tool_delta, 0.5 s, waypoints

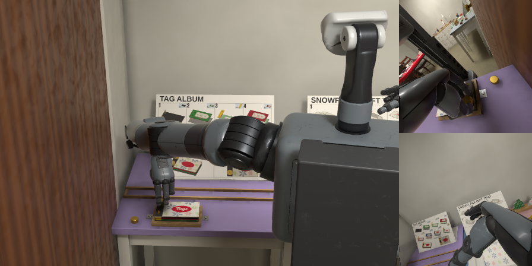R 496 574 1427, -80 50 33, 39 1 92, 96, tips 17 -13 122, 29 106 123, 6 107 125, -18 107 121. L -135 932 1532, -2 100 1, -28 -1 96, 20, tips 17 -29 124, 25 -65 125, 6 -66 125, -13 -41 66. Base. Camera 1787, 0 42 91, 100 1 0

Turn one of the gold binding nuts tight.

R500500500 L497501501500499599482t501488497i500504498m500504498r500500495 B500500500
